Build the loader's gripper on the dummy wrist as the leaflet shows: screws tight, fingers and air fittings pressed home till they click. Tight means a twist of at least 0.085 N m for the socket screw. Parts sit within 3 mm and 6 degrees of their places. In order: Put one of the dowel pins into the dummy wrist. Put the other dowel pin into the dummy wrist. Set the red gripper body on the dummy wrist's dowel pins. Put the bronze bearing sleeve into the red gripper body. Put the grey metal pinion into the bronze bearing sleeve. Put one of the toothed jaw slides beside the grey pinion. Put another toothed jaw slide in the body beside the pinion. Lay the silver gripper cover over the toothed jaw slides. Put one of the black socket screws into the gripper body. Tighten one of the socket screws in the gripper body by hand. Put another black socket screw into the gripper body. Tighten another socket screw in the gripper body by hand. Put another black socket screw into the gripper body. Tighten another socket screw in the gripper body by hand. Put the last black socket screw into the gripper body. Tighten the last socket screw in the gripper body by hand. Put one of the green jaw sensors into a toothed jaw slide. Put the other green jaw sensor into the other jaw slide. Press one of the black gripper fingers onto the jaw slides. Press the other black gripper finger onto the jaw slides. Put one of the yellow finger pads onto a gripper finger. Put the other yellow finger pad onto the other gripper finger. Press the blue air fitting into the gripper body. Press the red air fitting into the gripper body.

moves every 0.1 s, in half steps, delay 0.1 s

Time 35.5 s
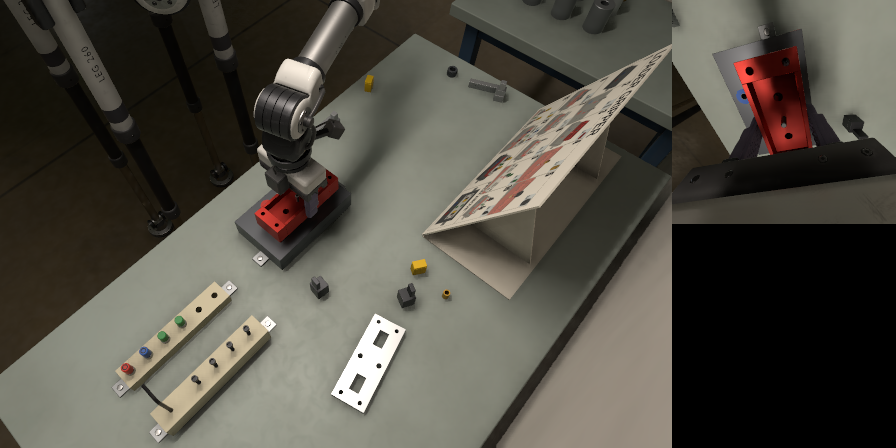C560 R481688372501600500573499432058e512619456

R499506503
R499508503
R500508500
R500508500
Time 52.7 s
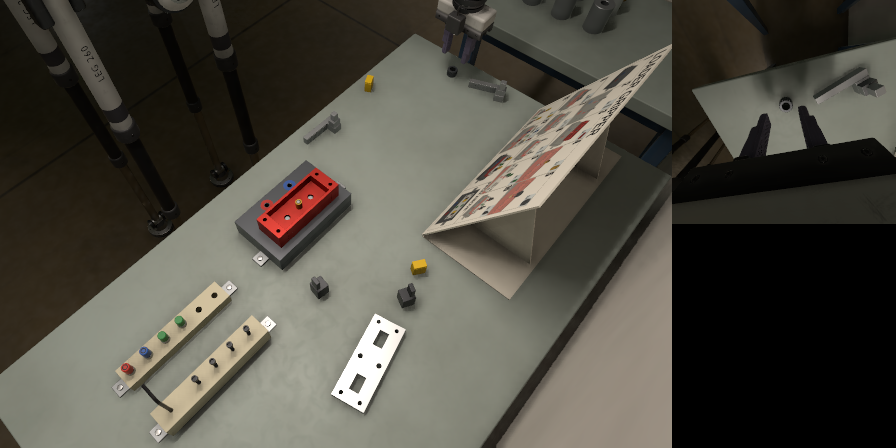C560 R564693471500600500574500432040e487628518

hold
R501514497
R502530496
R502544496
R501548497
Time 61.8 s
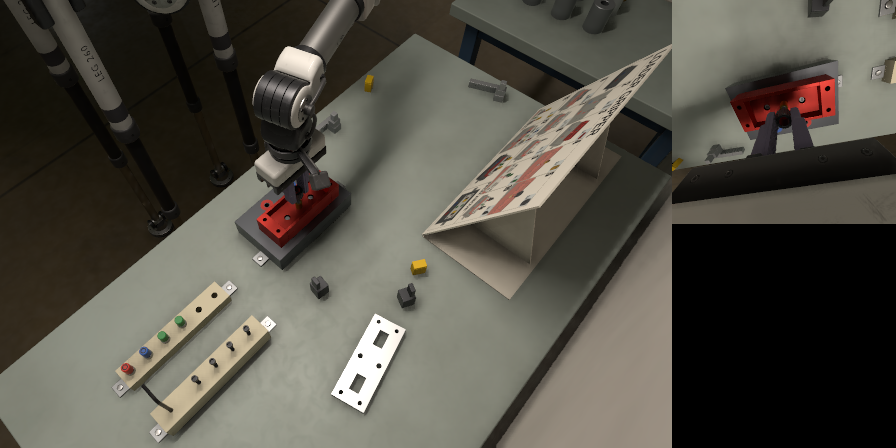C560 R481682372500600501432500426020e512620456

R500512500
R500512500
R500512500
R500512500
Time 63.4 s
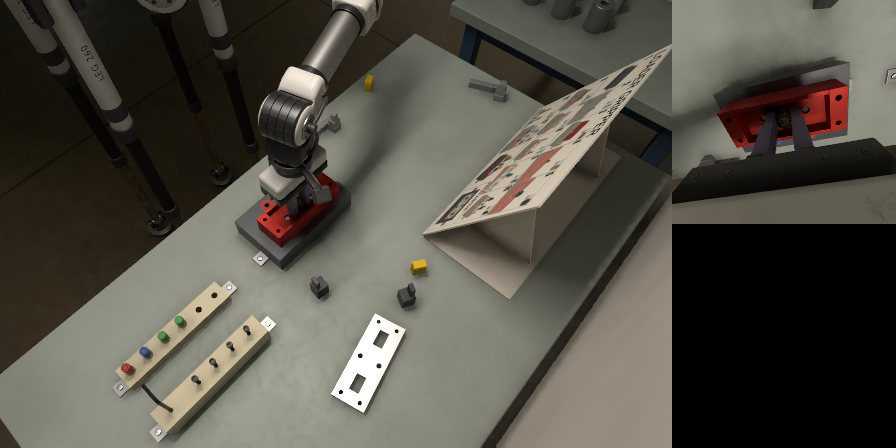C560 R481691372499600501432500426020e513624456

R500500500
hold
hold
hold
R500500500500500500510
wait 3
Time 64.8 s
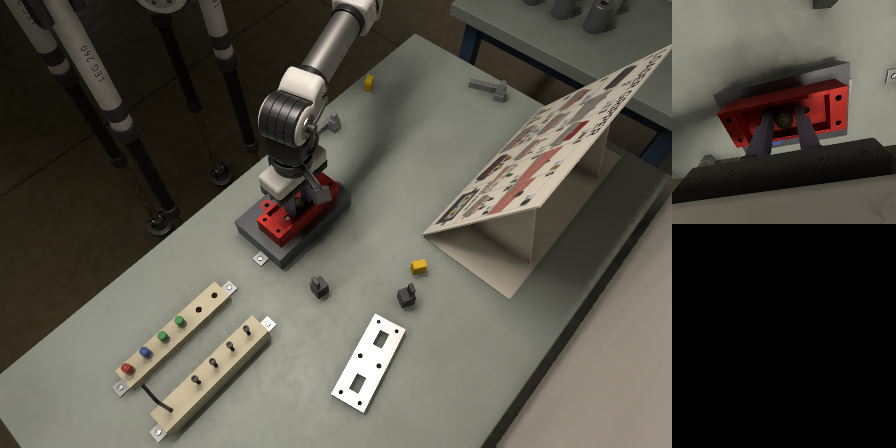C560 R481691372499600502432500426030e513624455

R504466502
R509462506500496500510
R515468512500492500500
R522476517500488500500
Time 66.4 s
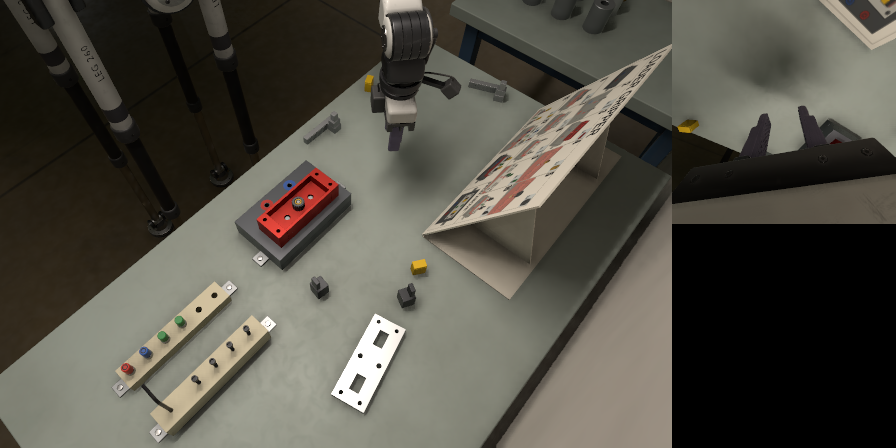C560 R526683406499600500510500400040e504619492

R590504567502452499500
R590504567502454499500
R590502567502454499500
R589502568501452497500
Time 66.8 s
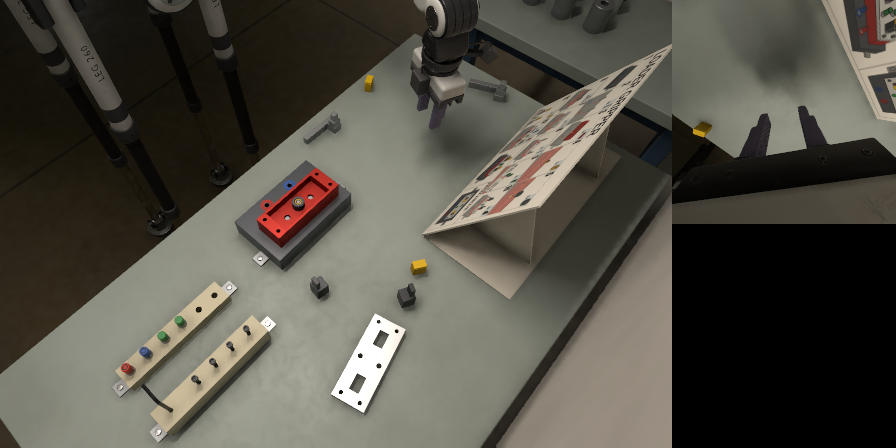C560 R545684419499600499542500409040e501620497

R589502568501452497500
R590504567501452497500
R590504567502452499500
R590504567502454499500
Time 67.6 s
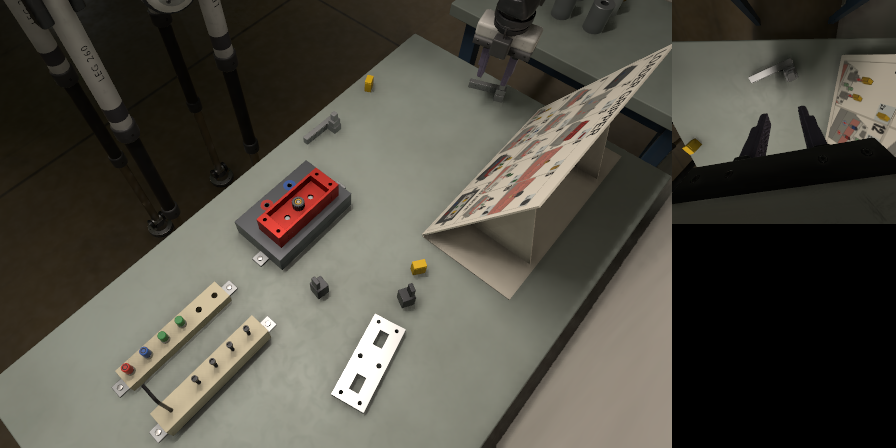C560 R580685446500600500588500453040e503622494

R541502529502478499500
R528500518500486500500
R514500508500492500500
hold
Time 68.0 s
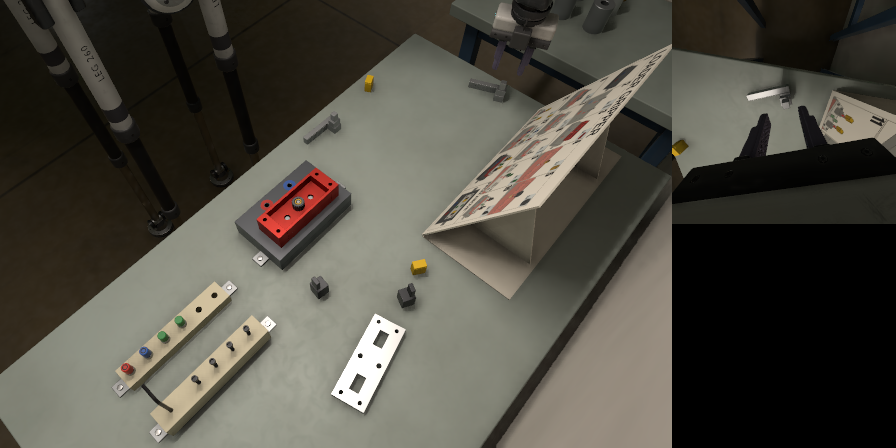C560 R588685451499600500594501466040e506624489

hold
R500500500
hold
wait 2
R501514497499500498500
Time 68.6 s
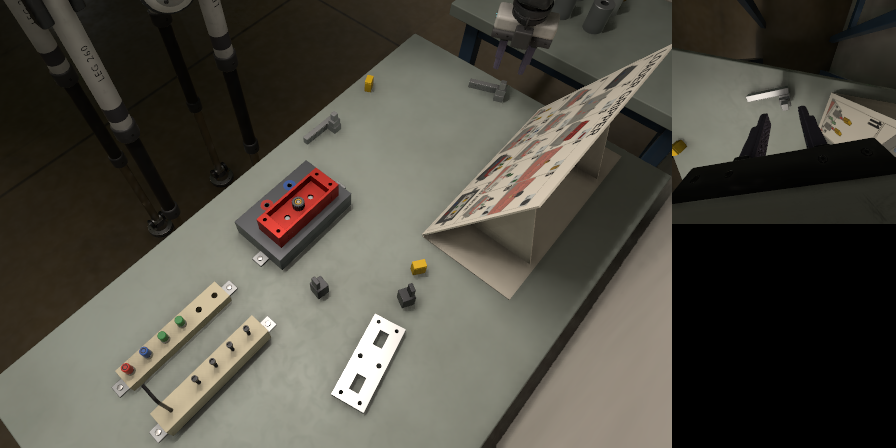C560 R588685451500600500594500467040e506624489

R501530497
R501544497
R501548497
R501548497
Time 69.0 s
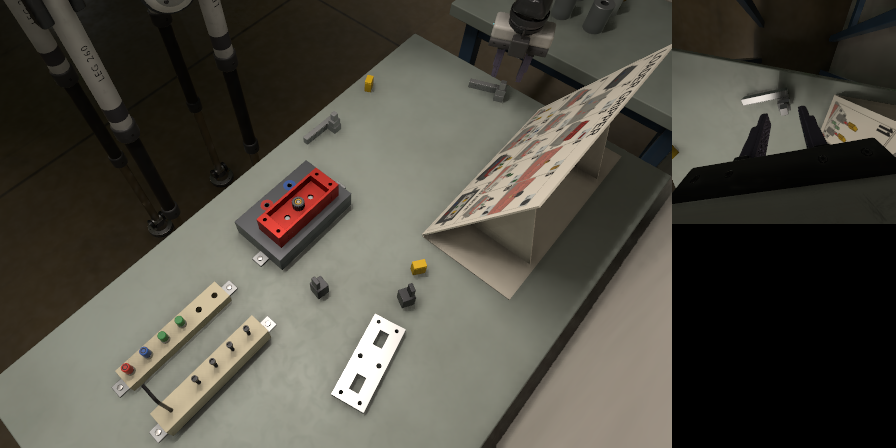C560 R588692451500600499594500467040e506628489

R499544498
R500536500
R500530500
R500518500
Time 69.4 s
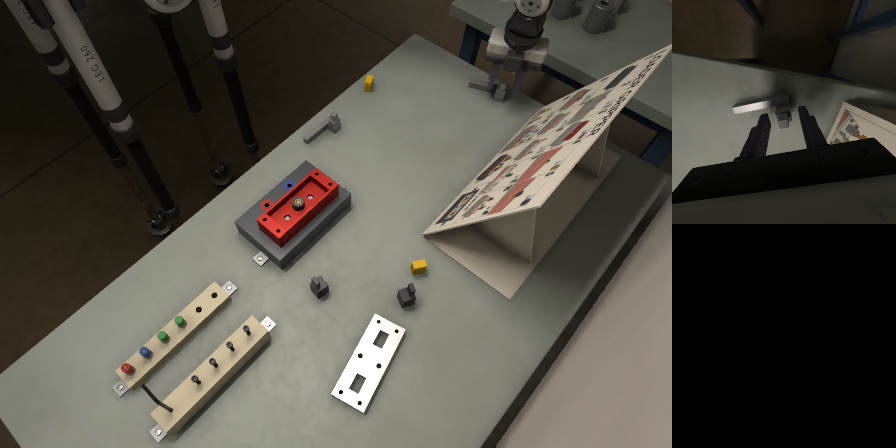C560 R588700451500600499594500467040e506631488

hold
hold
R500500500500500500460
hold
R500500500
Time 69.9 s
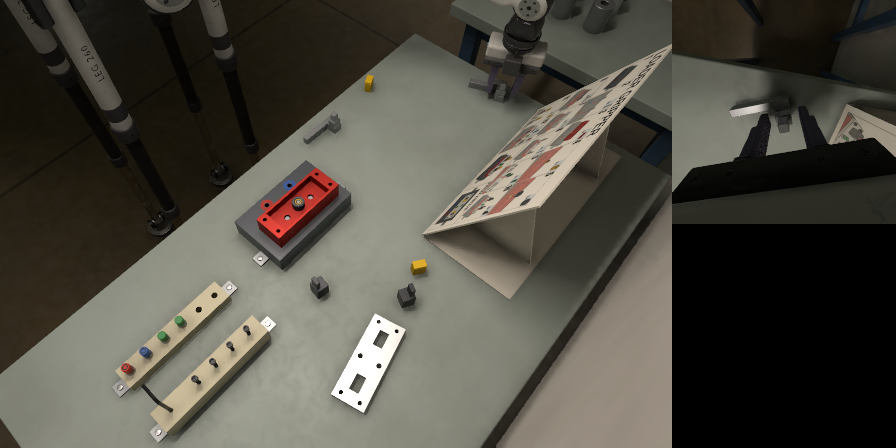C560 R588701450500600499594500467034e506632488

hold
hold
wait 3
R500486500500502500500
R496474498
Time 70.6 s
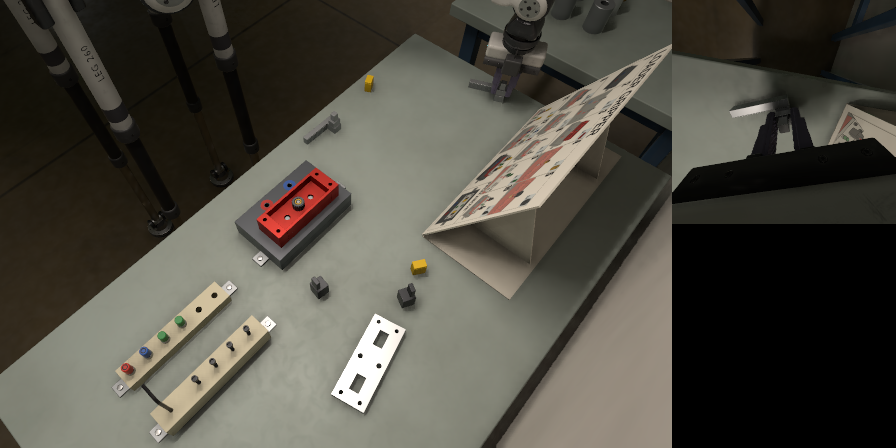C560 R588701450500600499594500467020e506632488

R490468492500506500500
R480472487500510500500
R462478472500518500500
R445482456500526500500
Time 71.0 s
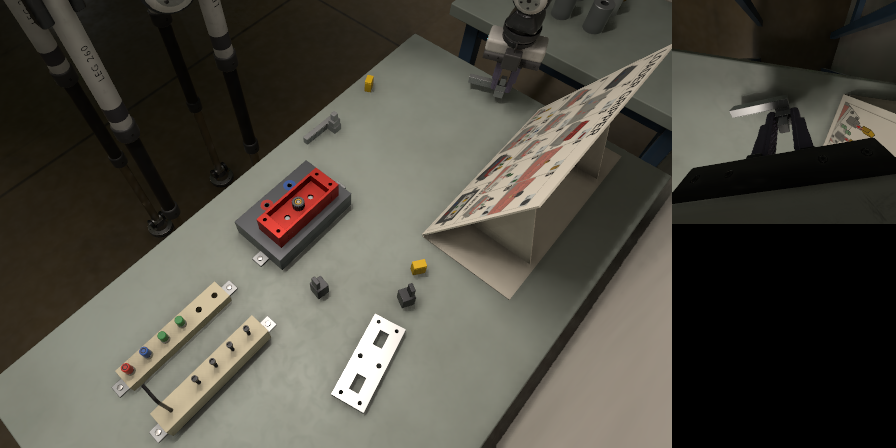C560 R585696449500600500592499462020e505628492

R427482442501536502500e486490527
R415482435501544502500
R409482432501546502500
R408478430498546501500
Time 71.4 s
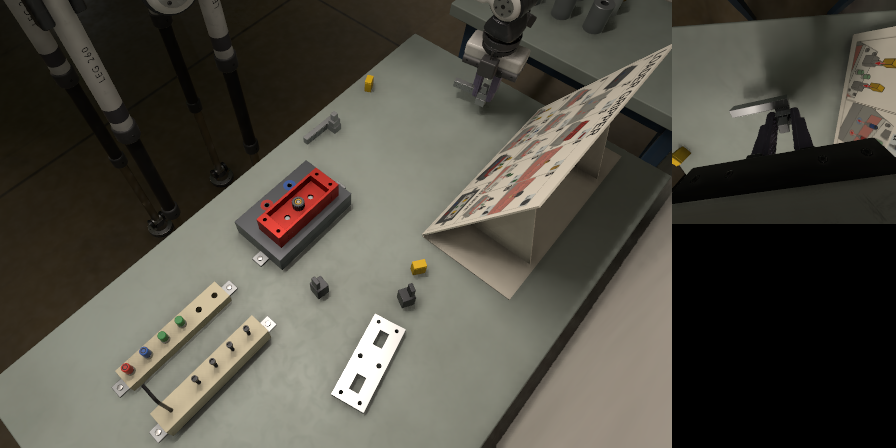C560 R572693439501600500582499442020e503627496

R405478429499546503500
R407480428499546503500
R407480428501546502500
R408480430500546500500
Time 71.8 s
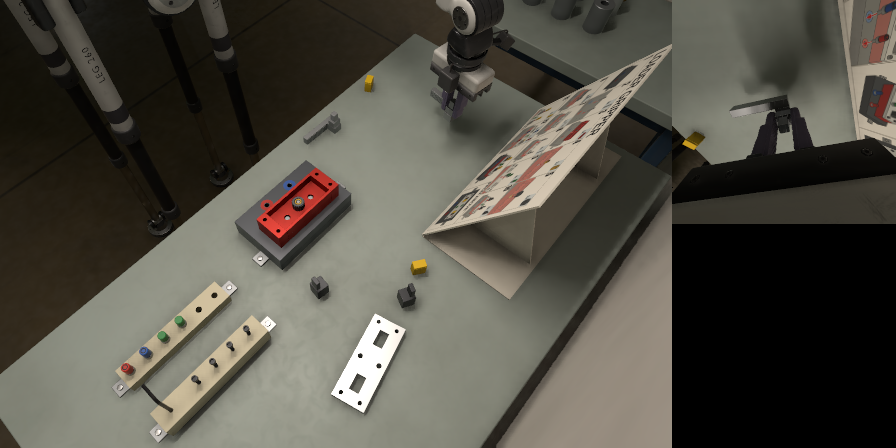C560 R554689425501600500559500420020e501623498

R407478428500546500500
R407480428501546502500
R407480428501546502500
R408480430499546503500
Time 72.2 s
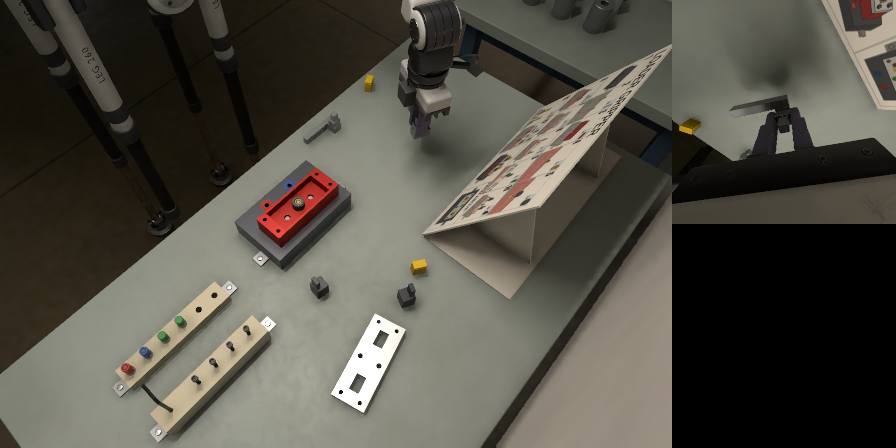C560 R535685411501600500531500405020e503620495

R408480430498546501500
R408480430500546500500
R407480428500546500500
R408480430501546502500
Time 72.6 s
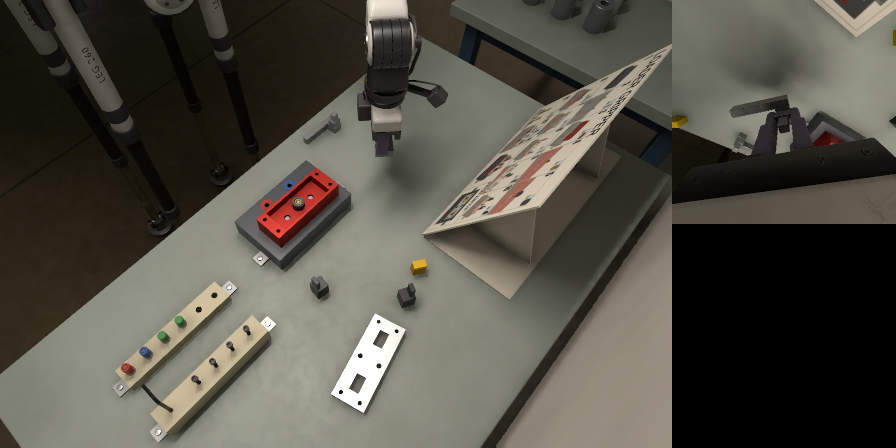C560 R516681397501600500499500400020e506618486

R408478430501546502500
R409478429500546500500
R408480430500546500500
R410480431500544500500
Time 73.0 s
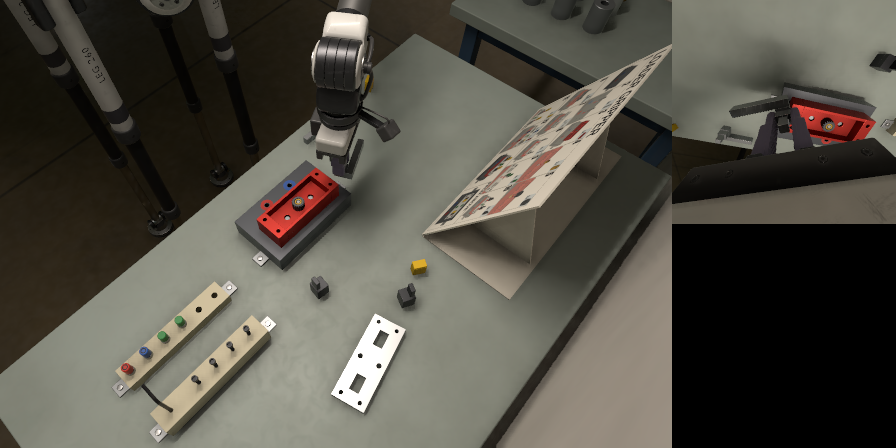C560 R498677383500600500467500406020e510616472

R417482438500540500500
R429484445500536500500
R443490457498528501500
R457496468498522501500
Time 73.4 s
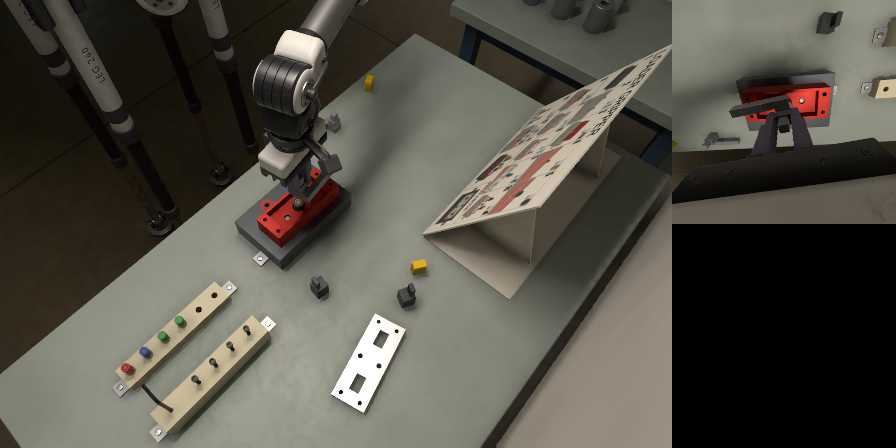C560 R479674369501600500439501420020e511614452

R471506480500514500500
R482516485500510500500
R490524492
R496526498500502500500
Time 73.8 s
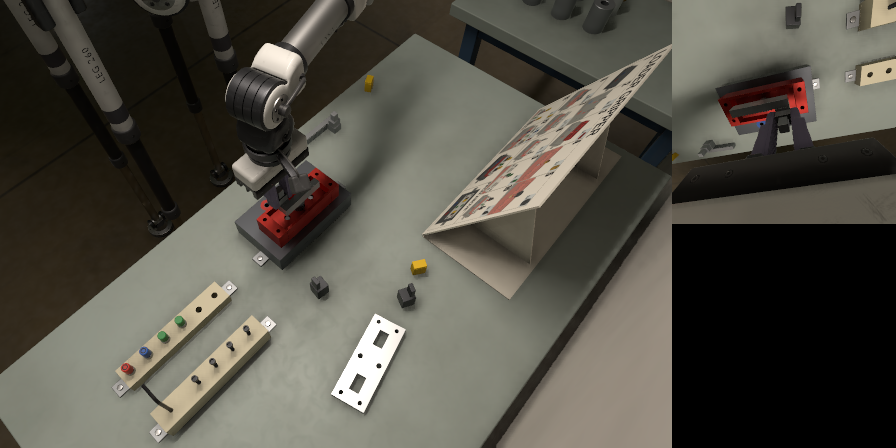C560 R474675365500600500432500426020e511615447

R500516500
hold
hold
hold
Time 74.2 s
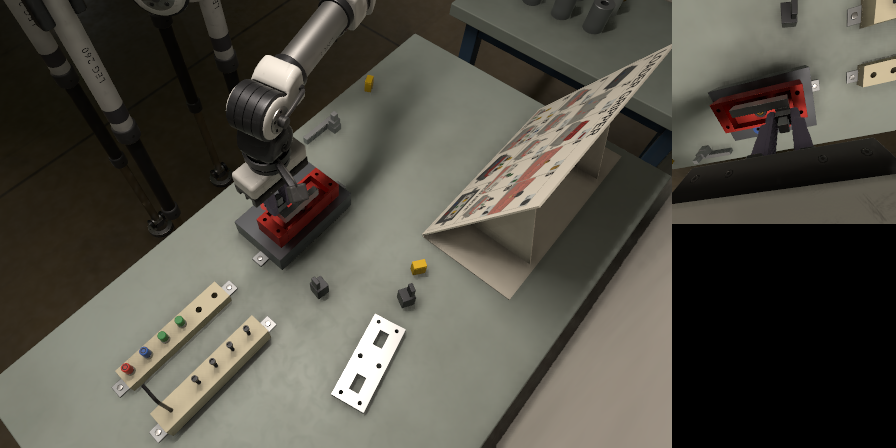C560 R474679365500600500432500427020e511617447

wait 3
R499502503
R499506503
R499510503
R501510502
R501510502
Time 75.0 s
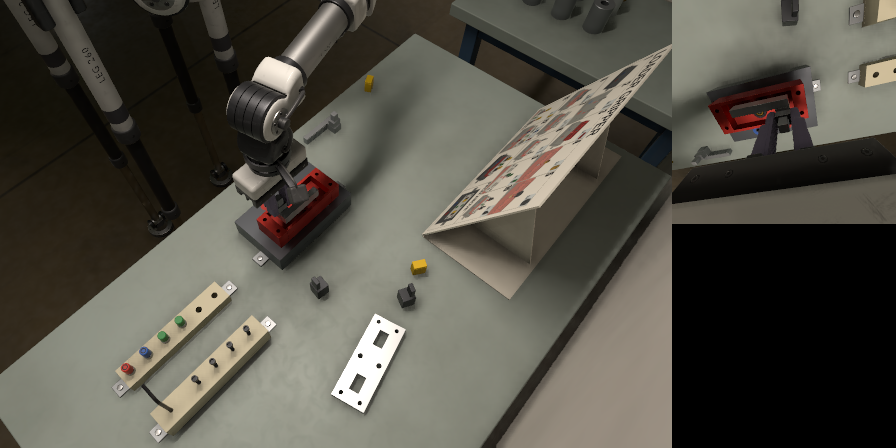C560 R474680365500600500432500427020e511617447

R500510500
R500510500
R500510500
R500510500
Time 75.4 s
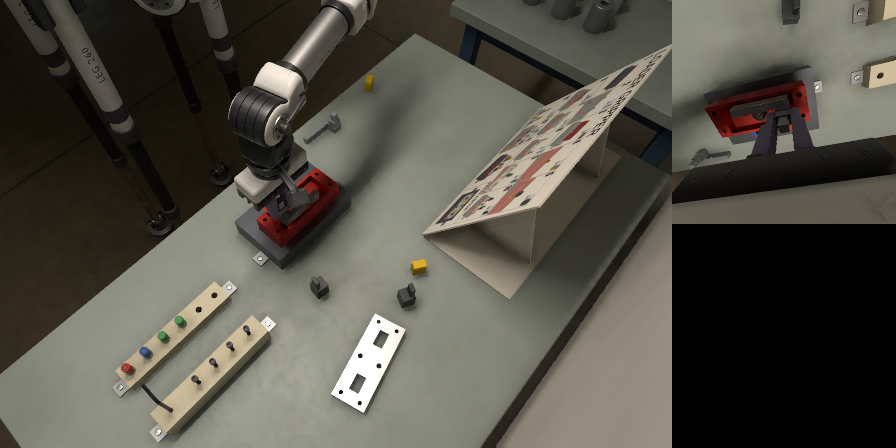C560 R474683365500600500432500427020e511618447

R500510500
R500510500
R500510500
R500510500
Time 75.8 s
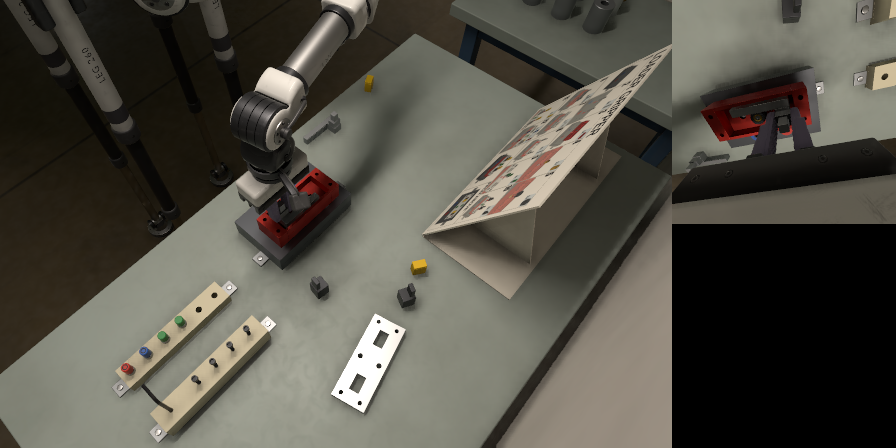C560 R474685365500600500432500427020e512619447

R500510500
R500508500
hold
hold
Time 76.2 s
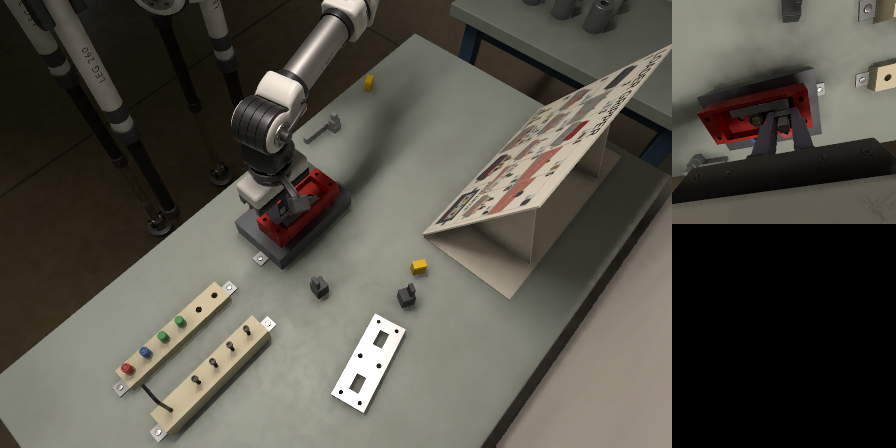C560 R474687365500600499432500427020e512620446

R500498500
hold
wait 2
R500500500500500500510
hold
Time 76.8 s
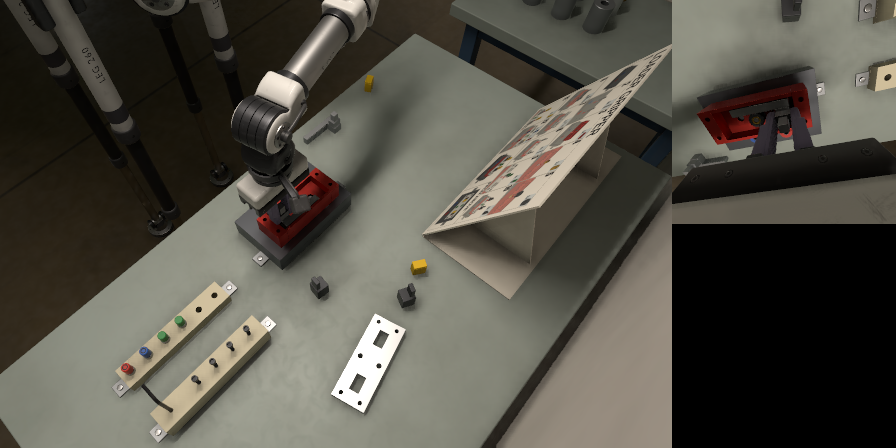C560 R474687365500600500432500427020e512620446

hold
hold
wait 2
R500488500
R500476500
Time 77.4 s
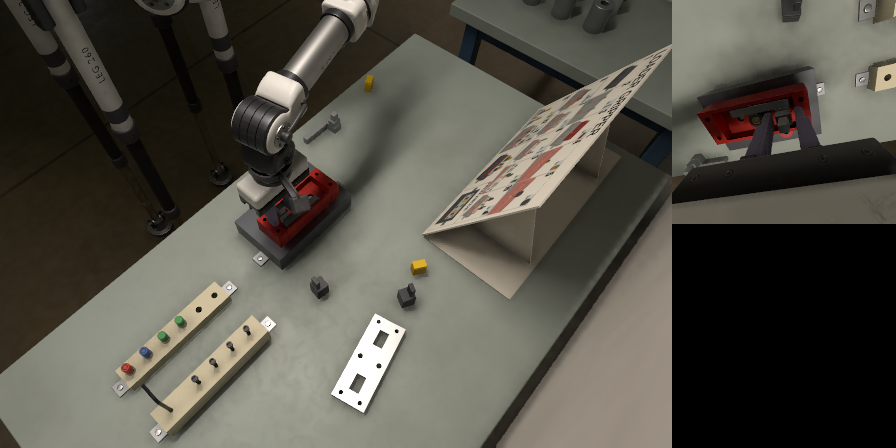C560 R474687365500600500432500427030e512620446

R501458502
R502448503500500500511
R504450510
R506464517
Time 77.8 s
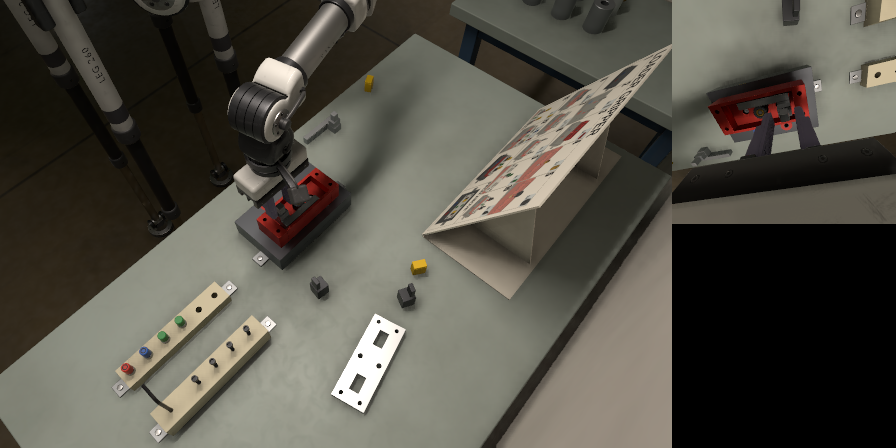C560 R474678365500600500432500427030e511615448

R508478528
R514490538
R522500559
R528510579
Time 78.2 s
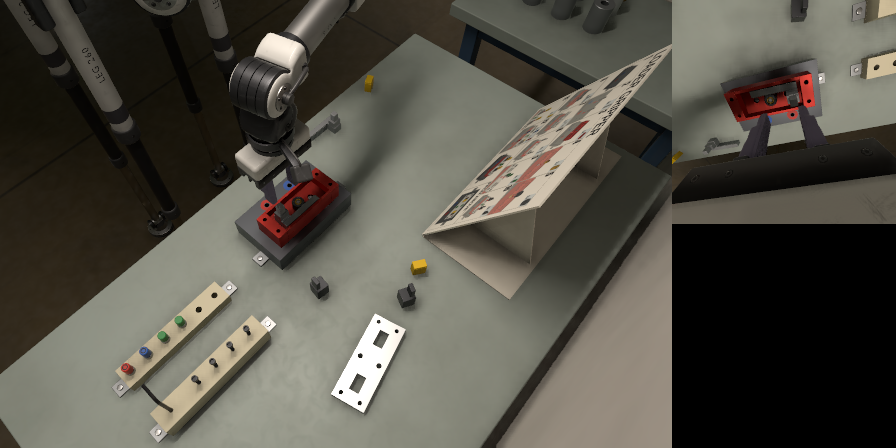C560 R476674370501600500432500427041e511614453

R533518595
R534520601
R534520606500502500500
R534520606
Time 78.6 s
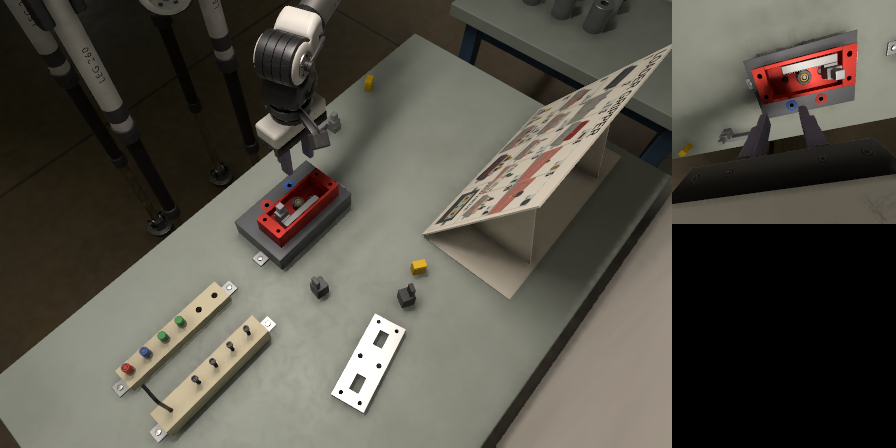C560 R482677388501600500432500427041e509617474

R535520606
R536520605
R536520600
R533518595501502502500
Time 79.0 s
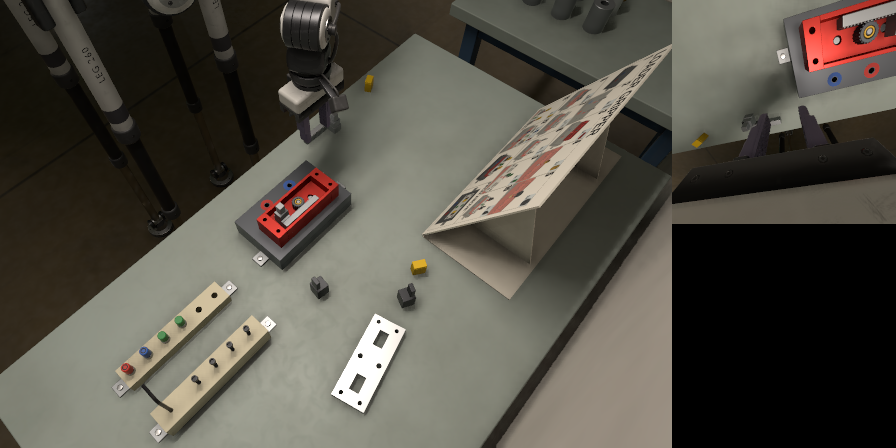C560 R490681412501600499431500427041e497621505

R527516582
R523512568
R518510548
R513506532502500499500
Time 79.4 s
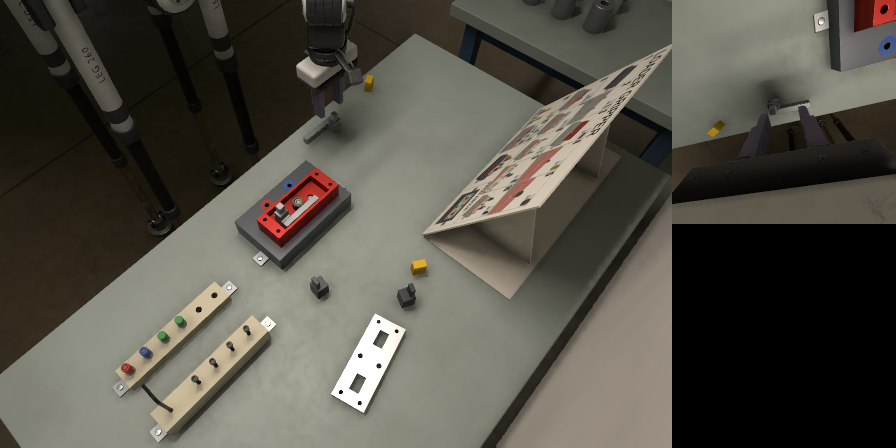C560 R495684426500600499430499428041e488624517

R505504516
R501500506
hold
hold
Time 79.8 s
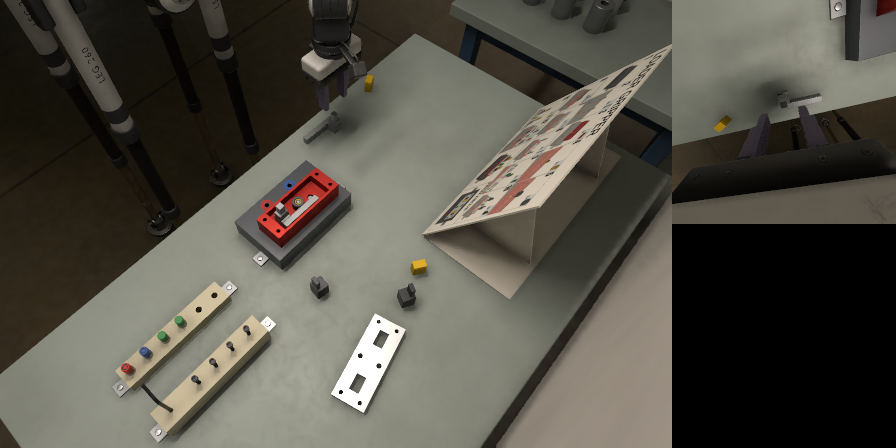C560 R496685431500600500430500428041e484624520

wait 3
R502516499
R502530499
R501544497
R501548497
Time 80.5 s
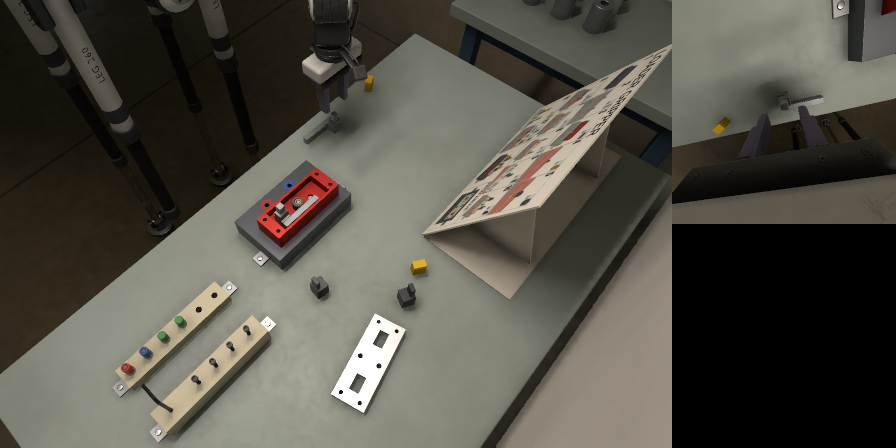C560 R497688430500600500430500428041e485625520

R500548500
R500544500
R500536500
R500530500
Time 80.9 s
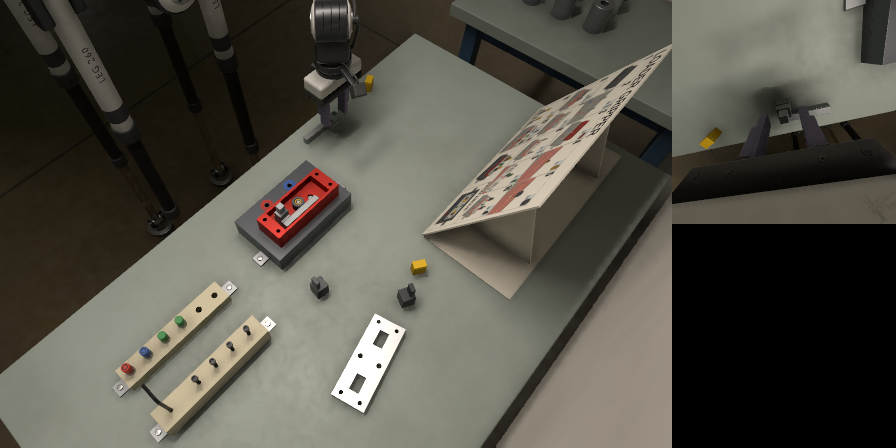C560 R497697430500600500431500428041e486630519

R500518500
hold
hold
R498498501500500500460
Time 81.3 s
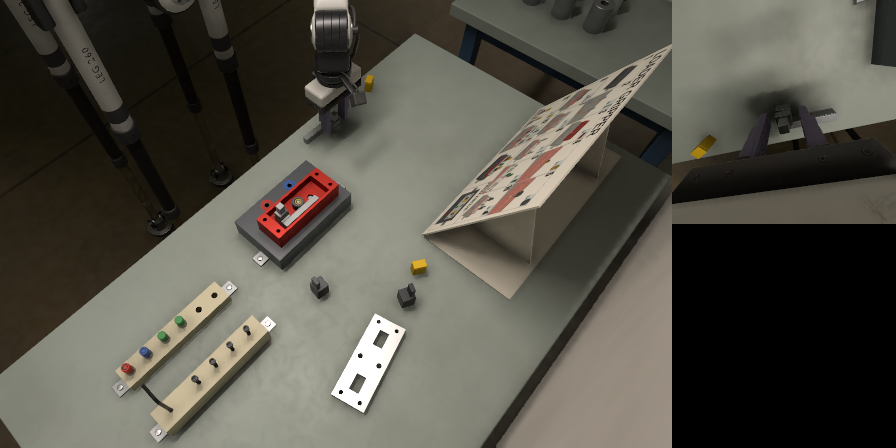C560 R497701430500600500431500428041e486632519

hold
hold
hold
hold
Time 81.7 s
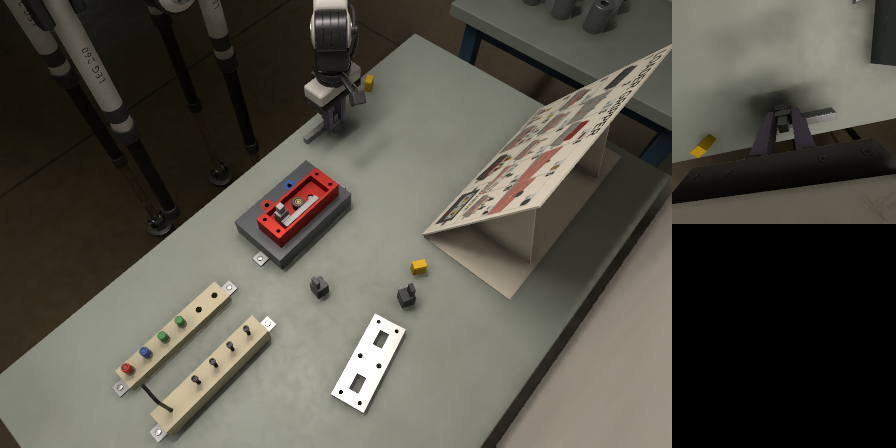C560 R497701430500600500431500428020e486632519

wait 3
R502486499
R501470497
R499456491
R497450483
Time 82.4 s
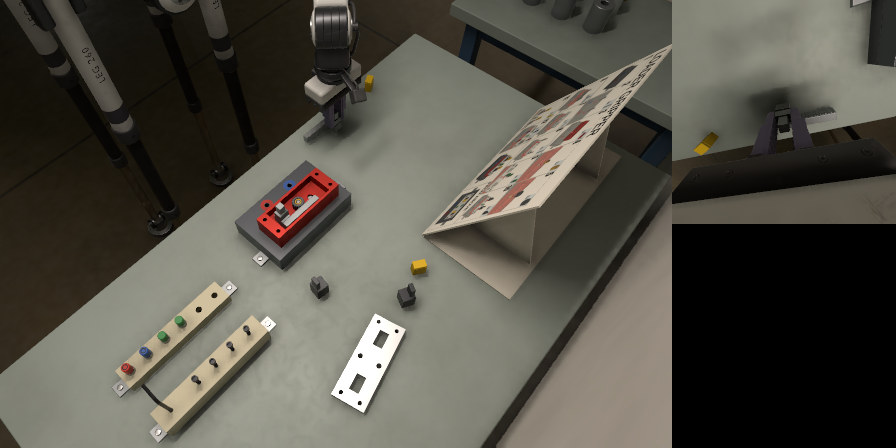C560 R497697430500600500431500428020e486629519

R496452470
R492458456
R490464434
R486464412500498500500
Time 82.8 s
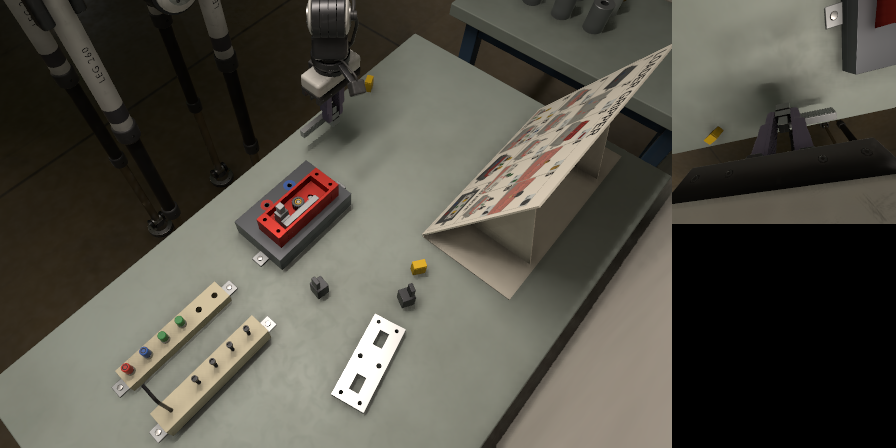C560 R495688423501600500431500428020e493624511

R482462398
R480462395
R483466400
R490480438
